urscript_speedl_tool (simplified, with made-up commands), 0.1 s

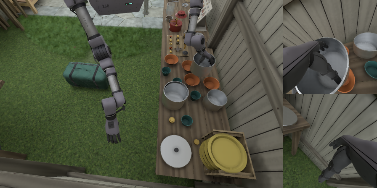R -167 887 239, -1 100 -1, 14 -1 -99, 96, tips 15 -12 123, 26 105 124, 5 106 125, -16 106 122, -40 102 103. L 466 826 746, -8 97 -21, -98 -11 -16, 96, tips 19 5 124, 28 -123 113, 5 -124 114, -18 -125 109, -43 -115 94. Base. Camera 1867, -1 86 51, 100 2 0

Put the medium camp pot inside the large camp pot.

right: speedl(in_tool([0.000, 0.000, 0.000, 0.00, 0.00, 0.00]), a=5)
right: rq_move(0)
right: set_thumb([0.000, 0.000, 0.000])
right: set_index([0.000, 0.000, 0.000])
right: set_middle([0.000, 0.000, 0.000])
right: set_ring([0.000, 0.000, 0.000])
right: set_little([0.000, 0.000, 0.000])
left: speedl(in_tool([0.134, 0.185, -0.026, -0.09, -0.03, 0.52]), a=5)
left: rq_move(0)
left: set_thumb([0.000, 0.000, 0.000])
left: set_index([0.000, 0.000, 0.000])
left: set_middle([0.000, 0.000, 0.000])
left: set_ring([0.000, 0.000, 0.000])
left: set_little([0.000, 0.000, 0.000])
set_base([0.000, 0.000, 0.00])
